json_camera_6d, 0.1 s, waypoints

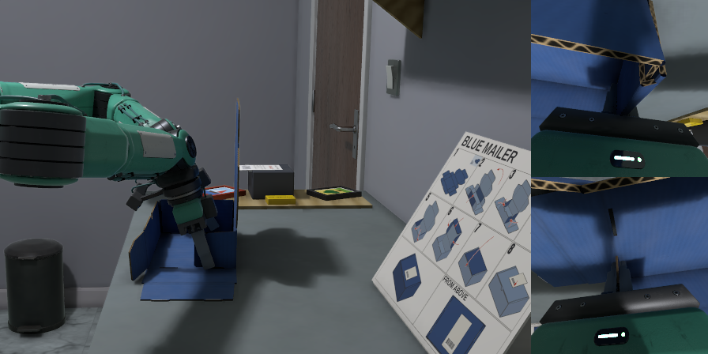R -105 152 1225, 30 93 20, -8 -19 98, 2. L -114 98 1455, 51 84 19, -6 -19 98, 9. Base. Camera 1255, 2 -98 -19
{"right": {"position": [-0.105, 0.152, 1.225], "rotation": [-0.952, 0.306, -0.017, -0.078, -0.188, 0.979], "gripper": 0.002}, "left": {"position": [-0.114, 0.098, 1.455], "rotation": [-0.859, 0.509, 0.046, -0.057, -0.186, 0.981], "gripper": 0.009}, "base": [0.000, 0.000, 0.000]}

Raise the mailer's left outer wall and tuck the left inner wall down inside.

{"right": {"position": [-0.105, 0.163, 1.226], "rotation": [-0.952, 0.301, -0.045, -0.105, -0.185, 0.977], "gripper": 0.000}, "left": {"position": [-0.112, 0.114, 1.464], "rotation": [-0.858, 0.513, 0.029, -0.072, -0.176, 0.982], "gripper": 0.008}, "base": [0.000, 0.000, -0.001]}
